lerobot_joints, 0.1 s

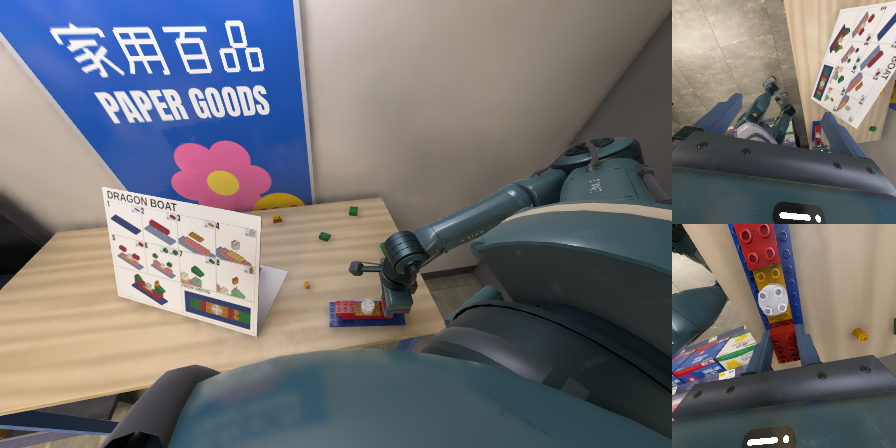R joints 80 77 -123 137 -126 65 11, 242 -287 51, 0 -1 -100, 85 -52 1, 31. L joints 152 50 -113 97 131 -112 87, 355 268 522, 0 1 -100, 65 -76 -1, 110. Torso joints 449. Base. Head -33 45. Camera 98 -44 579, 60 -39 -70, -54 -84 0
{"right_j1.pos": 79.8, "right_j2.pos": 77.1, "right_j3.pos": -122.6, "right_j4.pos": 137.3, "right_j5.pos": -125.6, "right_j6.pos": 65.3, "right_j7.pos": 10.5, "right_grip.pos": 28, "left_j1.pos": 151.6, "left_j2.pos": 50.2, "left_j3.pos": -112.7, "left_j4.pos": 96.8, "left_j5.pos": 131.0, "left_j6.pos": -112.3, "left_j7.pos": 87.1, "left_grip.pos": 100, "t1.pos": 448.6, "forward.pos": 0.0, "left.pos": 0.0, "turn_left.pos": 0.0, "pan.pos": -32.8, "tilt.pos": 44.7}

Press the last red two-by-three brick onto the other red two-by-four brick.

{"right_j1.pos": 79.3, "right_j2.pos": 77.0, "right_j3.pos": -122.8, "right_j4.pos": 137.0, "right_j5.pos": -126.3, "right_j6.pos": 64.4, "right_j7.pos": 10.6, "right_grip.pos": 0, "left_j1.pos": 151.6, "left_j2.pos": 50.2, "left_j3.pos": -112.7, "left_j4.pos": 96.9, "left_j5.pos": 131.0, "left_j6.pos": -112.3, "left_j7.pos": 87.1, "left_grip.pos": 100, "t1.pos": 448.6, "forward.pos": -0.1, "left.pos": 0.1, "turn_left.pos": 0.0, "pan.pos": -32.7, "tilt.pos": 44.7}
